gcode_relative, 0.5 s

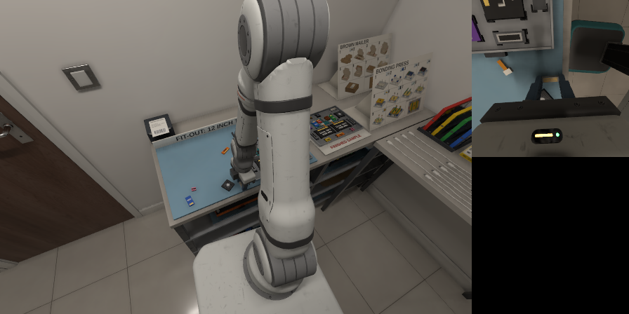R 367 -12 25, 0 0 -100, -99 -16 0, 33. Base. Head -17 52. Camera -4 128 697, 59 -18 -78, -29 -96 0

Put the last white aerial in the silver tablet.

G91 G1 X5.4 Y-7.8 Z30.5 A0.0 B0.1 C2.0 S27.5
